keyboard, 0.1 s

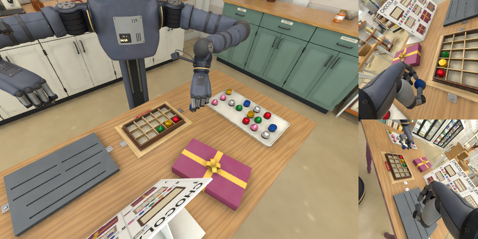R -371 335 364, 0 100 0, 98 0 -19, 0, tips 17 35 107, 18 58 108, 7 43 74, -10 40 66, -21 39 60. L 78 452 505, 0 100 0, 6 0 100, 13, tips 17 -26 107, 18 -65 108, 7 -44 67, -10 -41 59, -22 -41 54. Base. Camera 515, 3 72 69, 100 -4 0

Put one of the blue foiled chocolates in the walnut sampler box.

L> a20 s12 x3
